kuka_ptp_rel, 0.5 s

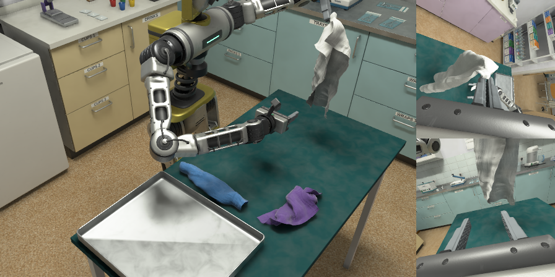R joints 42 40 -61 105 124 -33 -71, 414 30 189, 8 99 -15, 100 -8 0, 61. L joints 104 56 -57 107 103 -81 56, 450 163 498, 53 -55 -65, -21 -82 53, 3. Torso joints 477. Base. Camera 881 -1111 1003, -45 64 -62, 81 58 1

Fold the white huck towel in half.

R: PTP_REL {A1 -3.10, A2 -11.16, A3 0.71, A4 -8.84, A5 -1.10, A6 0.47, A7 -5.64}
L: GRIP(3.3)
